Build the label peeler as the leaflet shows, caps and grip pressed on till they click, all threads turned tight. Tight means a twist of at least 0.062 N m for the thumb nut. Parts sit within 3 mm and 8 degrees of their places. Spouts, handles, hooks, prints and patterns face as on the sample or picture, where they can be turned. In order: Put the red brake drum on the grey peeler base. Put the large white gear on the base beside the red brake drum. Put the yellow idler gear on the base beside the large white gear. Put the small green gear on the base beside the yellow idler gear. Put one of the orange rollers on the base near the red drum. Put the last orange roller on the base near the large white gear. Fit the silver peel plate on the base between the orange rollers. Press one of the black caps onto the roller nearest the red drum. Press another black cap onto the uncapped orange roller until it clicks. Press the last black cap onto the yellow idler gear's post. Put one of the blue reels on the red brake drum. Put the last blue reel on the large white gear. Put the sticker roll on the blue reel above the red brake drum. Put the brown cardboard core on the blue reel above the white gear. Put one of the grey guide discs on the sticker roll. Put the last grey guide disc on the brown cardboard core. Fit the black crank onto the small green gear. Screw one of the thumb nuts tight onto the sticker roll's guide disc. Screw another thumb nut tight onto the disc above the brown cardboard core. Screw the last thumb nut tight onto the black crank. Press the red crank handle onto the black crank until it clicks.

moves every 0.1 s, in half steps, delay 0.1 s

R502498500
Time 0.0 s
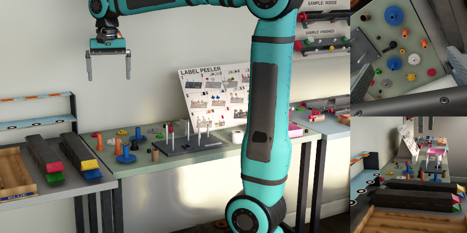C516 R449575611500600500401500484110

R506494499500502500500
R512488499498506500500
R529486501496518499500
R550490504492532500500
R567498505487540499500
R572502506486542502500
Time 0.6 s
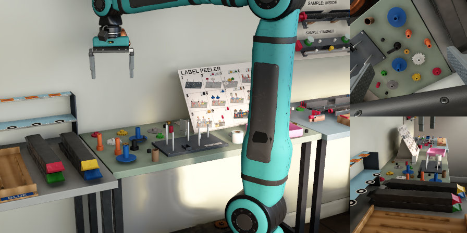C516 R455574612500600497400500496110

R559506503488536501500
R542504504492526500500
R527500499496516499500
hold
hold
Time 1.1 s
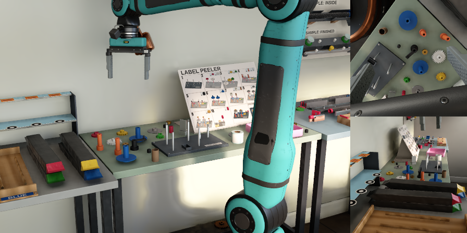C516 R465575613498599489402500518110

hold
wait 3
R503496497
hold
hold
hold
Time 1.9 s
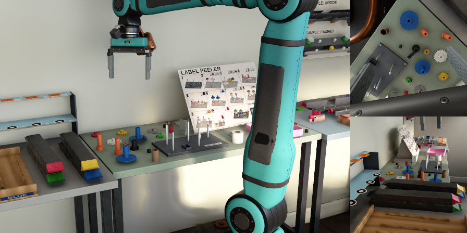C516 R466575613498599489402500519110

R500498500500500500460
R496502507500506500460
R488508519500516500461
R473534540498536500500
R460562560496552501500
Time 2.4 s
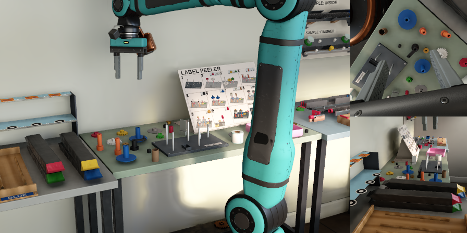C516 R464576615498599489403500524063

R448588577497566503500
R442600587497574503500
R440604590497576505500
R439606592497578505500
R440606594497576505500
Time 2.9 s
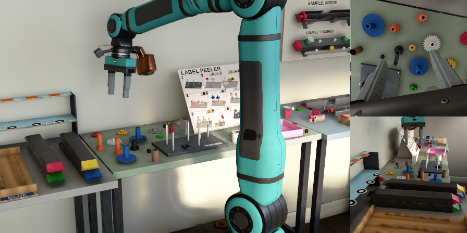C516 R451599635489599489432500573063

R437606593497576505500
R435604591500574506500
R432602588500572506500
R433592577501564506500
R438580565501554506500
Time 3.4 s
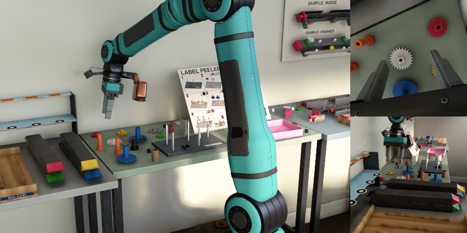C516 R436622655481598496481501598063

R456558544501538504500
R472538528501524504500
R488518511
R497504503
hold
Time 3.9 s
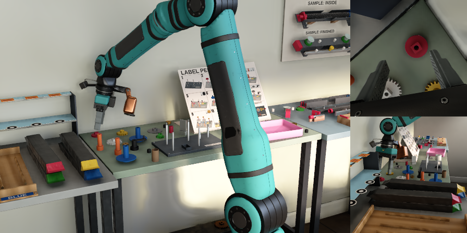C516 R429631661479598500500500600063

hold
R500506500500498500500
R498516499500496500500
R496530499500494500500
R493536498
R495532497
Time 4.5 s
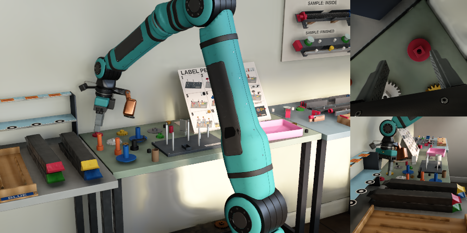C516 R428635661479598499498500600063

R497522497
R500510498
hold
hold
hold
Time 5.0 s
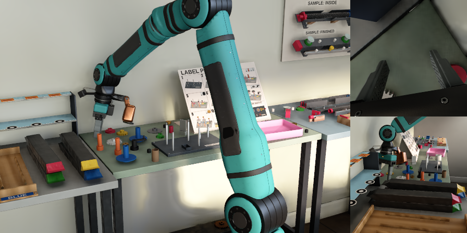C516 R427639661479598499497500600063

R504490499
R506480499
R510464499
R510454499
R510456499
R508466498
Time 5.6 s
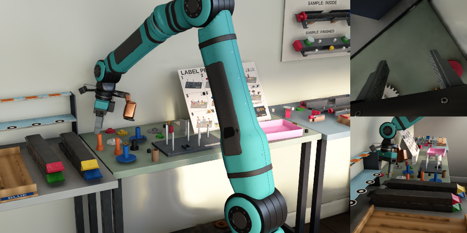C516 R429635661479598499497500600063

hold
hold
R502496500
hold
hold
hold
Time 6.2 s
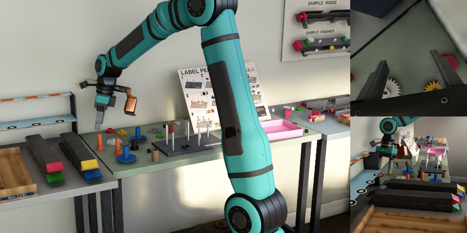C516 R429631661479598499497500600063

R501496498500498500540
R501496498500498500540
R501498498500500500540
R502498500500500500522
hold
hold
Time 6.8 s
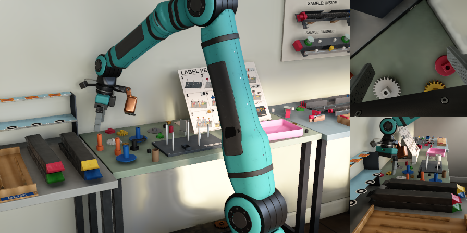C516 R429631661479598499497500600110

R502494500
R504482499
R510464499
R521430503501500498500
R535410508501498496500
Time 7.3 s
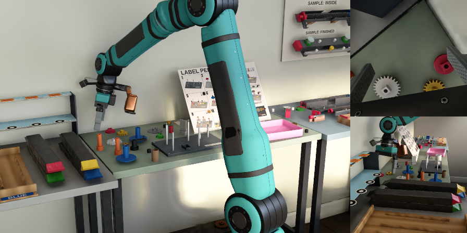C516 R430627661479598499496500600110

R546440519502496491500
R552496526501494487500
R541548524501494487500
R527564516500496492500
R514558505
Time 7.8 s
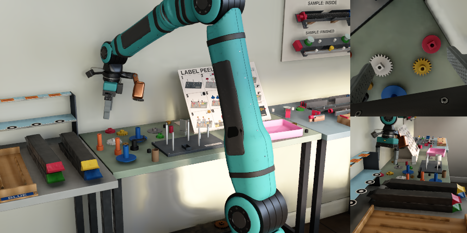C516 R439621665485599499493500600110

R506544500
R504522499
R501508498
hold
hold
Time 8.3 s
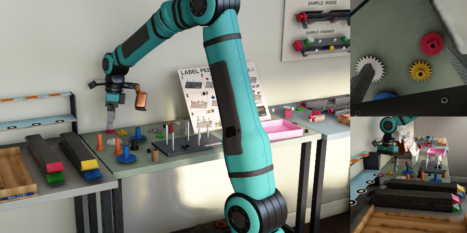C516 R440631666487599499493500600110

hold
R500506500500502500500
R500516498
R498530499500504500500
R496538499500504500500
R496536499
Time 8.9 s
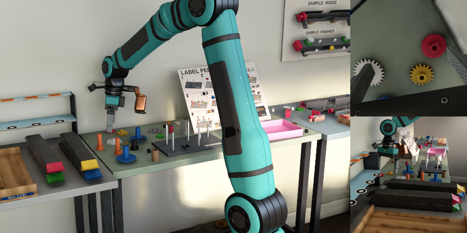C516 R439635666487599499495500600110

R498526499
R500512498
hold
hold
hold
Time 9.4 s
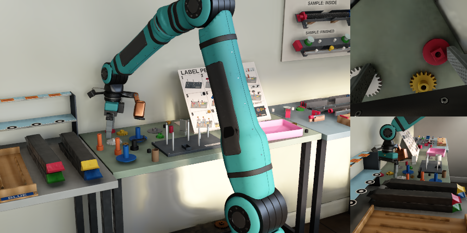C516 R439639666487599499495500600110

R502496500500500500460
R502496500500500500460
R502496500500500500460
R501498498500500500460
R501498498500500500460
R501498498500500500460
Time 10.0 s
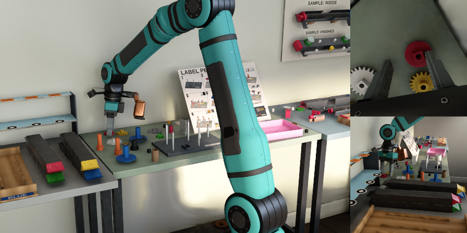C516 R439639666487599499495500600030

R502496500500500500470
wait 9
R501496498
R503486497500496502500
R511472493500490502500
R529456484500472500500
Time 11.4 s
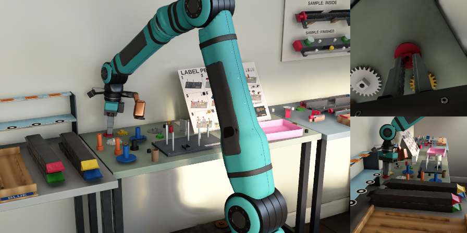C516 R439639666487599499495500600014

R546446472500454500500
R566444460500434500500
R577446455500424500500
R583452452500416500500
R582454450500414500500
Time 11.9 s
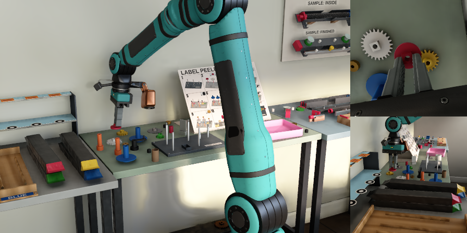C516 R451628659488599494454500589014

R583456452500414500500
R585456451500416498500
R585456451500414498500
R585456451500414498500
R585456453500414500500
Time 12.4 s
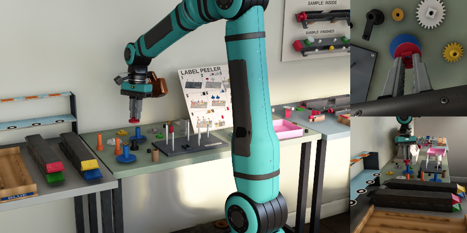C516 R469619649495599488409500542014

R586456455500416500500
R584462456500416500500
R582468458500416500500
R575486462500424500500
R563504465500438500500
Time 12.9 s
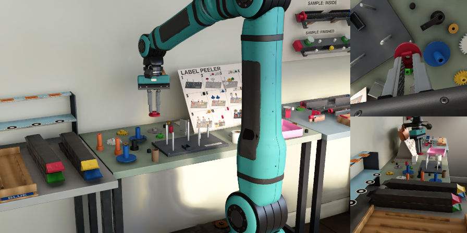C516 R487611639503599487402500478014

R541520475500460498500
R521524486500480498500
R507518494
hold
R501500498
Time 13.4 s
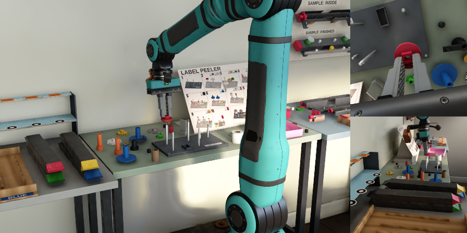C516 R494615635506599488410501456014

hold
hold
R500504502
R499512504
R499522504
R500528502
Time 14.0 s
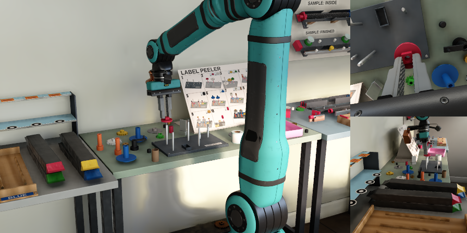C516 R494616636506599488410501456014

R502542500
R501558498
R501576498
R500584498
R501570498
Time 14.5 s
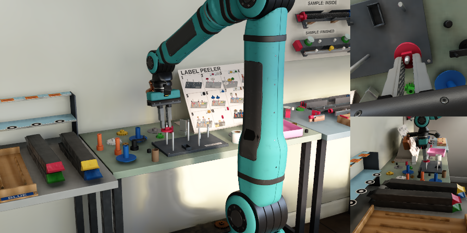C516 R494626636506599488410501456014

R502548500
R502522500
hold
hold
hold
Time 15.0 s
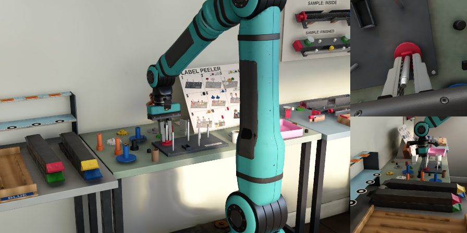C516 R494637636506599488410501456014

R501498498500500500511
hold
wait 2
R502490500
R502474500
R500448500
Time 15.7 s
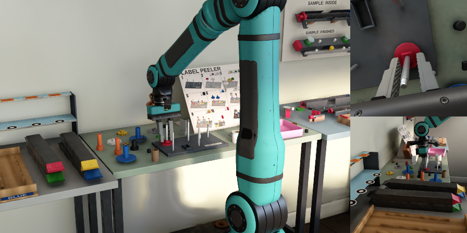C516 R494636636506599488410501456025

R500416500500500502500
R494390500
R484372502
R454388508502500501500
R414428518507500502500
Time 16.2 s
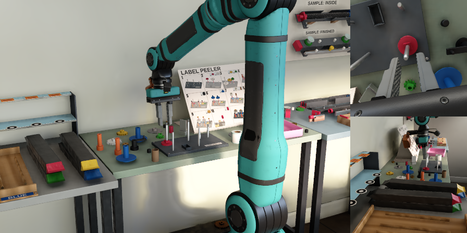C516 R492616636506599489410500456025

R382484524509500504500
R366530526509500504500
R366560526508500506500
R368574526508500506500
R378574523508500506500
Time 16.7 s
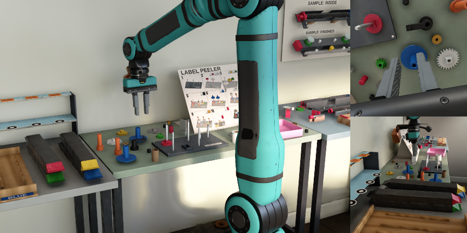C516 R466616642503600495410500456025

R392570522507500504500
R415556516507500504500
R445544510
R470526504503500503500
R490512501
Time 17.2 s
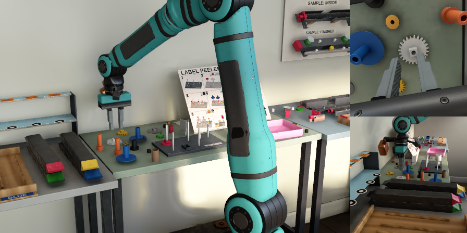C516 R447630646501600499410501456025

hold
hold
hold
R502506500500500500504
R502518500
